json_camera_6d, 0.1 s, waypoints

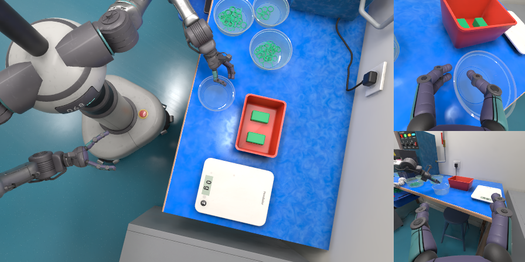R -237 53 898, 97 -21 11, 23 94 -25, 83, tips 0 -50 96, 8 49 97, -8 49 97. L 94 -158 1028, 50 68 54, -64 71 -29, 20, tips 0 16 97, 8 -16 97, -8 -16 97. Camera 1056, 1 -14 -99
{"right": {"position": [-0.237, 0.053, 0.898], "rotation": [0.048, -0.265, -0.963, 0.234, 0.940, -0.247], "gripper": 0.083, "thumb": [0.000, -0.050, 0.096], "index": [0.008, 0.049, 0.097], "middle": [-0.008, 0.049, 0.097]}, "left": {"position": [0.094, -0.158, 1.028], "rotation": [0.575, 0.201, -0.793, -0.644, 0.709, -0.287], "gripper": 0.020, "thumb": [0.000, 0.016, 0.097], "index": [0.008, -0.016, 0.097], "middle": [-0.008, -0.016, 0.097]}}

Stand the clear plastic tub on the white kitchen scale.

{"right": {"position": [-0.237, 0.054, 0.898], "rotation": [0.048, -0.265, -0.963, 0.234, 0.940, -0.247], "gripper": 0.083, "thumb": [0.000, -0.050, 0.096], "index": [0.008, 0.049, 0.097], "middle": [-0.008, 0.049, 0.097]}, "left": {"position": [0.094, -0.155, 1.038], "rotation": [0.567, 0.200, -0.799, -0.645, 0.710, -0.281], "gripper": 0.020, "thumb": [0.000, 0.016, 0.096], "index": [0.008, -0.014, 0.097], "middle": [-0.008, -0.014, 0.097]}}
